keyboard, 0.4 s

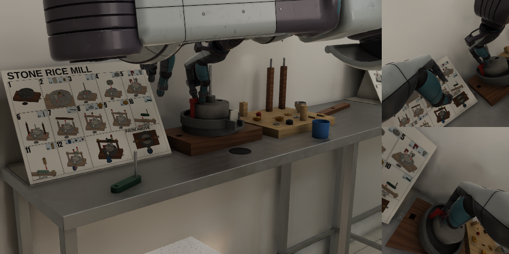R 25 265 1435, 1 99 14, -54 -11 84, 3, tips 22 42 153, 24 74 155, 9 56 79. L -91 190 1224, -11 91 41, 41 41 -81, 26, tips 22 -26 153, 22 -91 155, 9 -54 93. Base. Camera 419, 0 25 97, 100 0 0

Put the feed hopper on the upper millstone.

R> z13 thumb 0 -7 0 index -1 6 0 middle 0 -2 10 L> x1
